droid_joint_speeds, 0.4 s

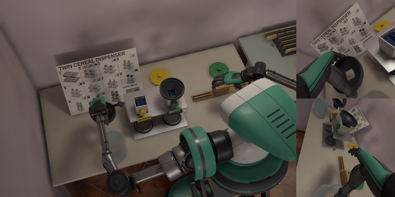R joints 34 58 -37 131 68 -70 0, 380 -117 971, -2 0 -100, 56 83 -1, 96, tips 15 -30 113, 22 123 113, 4 124 115, -13 124 110, -29 118 91. L joints -28 74 34 101 78 -58 1, 442 499 971, -3 -4 -100, -100 2 3, 96, tips 15 19 120, 22 -110 122, 4 -111 123, -12 -108 121, -28 -101 104. Torso joints 302. Base. Camera -394 487 2464, 49 -12 -86, -28 -96 -2

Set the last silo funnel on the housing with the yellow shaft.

[0.00, 0.00, 0.00, 0.00, 0.00, 0.00, 0.00, 0.00, 0.000, 0.000, 0.000, 0.000, 0.000, 0.000, 0.000, 0.000, 0.000, 0.000, 0.000, 0.000, 0.000, 0.000, 0.000, 0.15, 0.21, 0.05, 0.44, 0.02, -0.29, 0.63, 0.00, 0.000, 0.000, 0.000, -0.001, -0.004, -0.002, 0.002, 0.000, 0.000, 0.000, 0.000, 0.000, 0.000, 0.000, 0.000, 0.000, 0.000, 0.000, 0.000]
